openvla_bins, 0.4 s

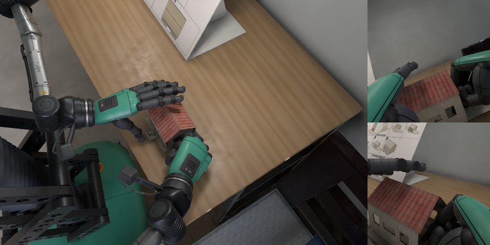R -11 39 695, -20 -23 95, 65 -76 -5, 0, tips 21 44 81, 19 40 121, 6 43 74, -10 40 66, -22 39 60. L -67 8 679, 62 39 68, -73 60 33, 96, tips 15 0 125, 27 -143 97, 4 -153 102, -17 -145 97, -38 -123 85. Base. Camera 659, -3 -42 -91

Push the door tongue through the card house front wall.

128 128 128 128 128 128 0 128 128 128 129 127 128 128 128 128 128 128 128 128 128 128 133 126 130 128 128 128 255 128 128 128 128 128 128 128 128 128 128 128 128 128 128 128 128 128 128
